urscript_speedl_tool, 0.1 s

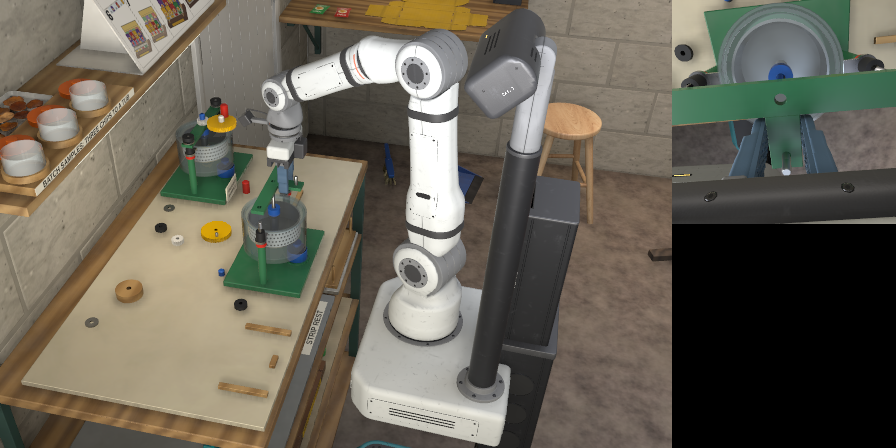R -98 928 1390, 0 100 1, 23 -1 97, 27. Base. Camera 1166, 1 60 80, 100 -1 0

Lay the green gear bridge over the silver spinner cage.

speedl(in_tool([-0.002, -0.002, 0.065, 0.00, 0.00, 0.00]), a=5)
rq_move(215)
set_base([0.000, 0.000, 0.00])
